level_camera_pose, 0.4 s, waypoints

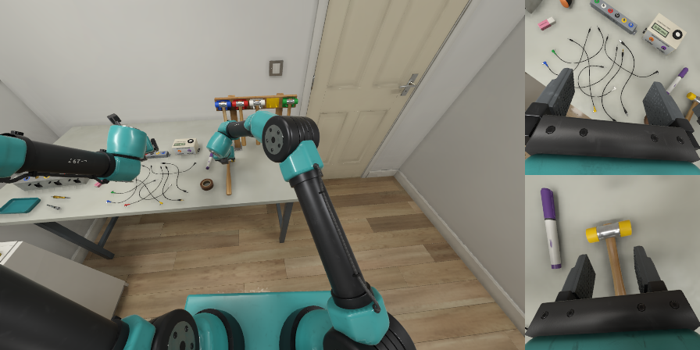R -184 606 672, -4 84 54, 99 -3 11, 54. L -458 420 508, -45 66 60, 83 7 55, 94. Camera 680, 0 74 67, 100 0 0
R454651418496584554599497511054 L385605377455566560583507555094

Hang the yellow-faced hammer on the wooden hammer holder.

R454656417494588547599499513054
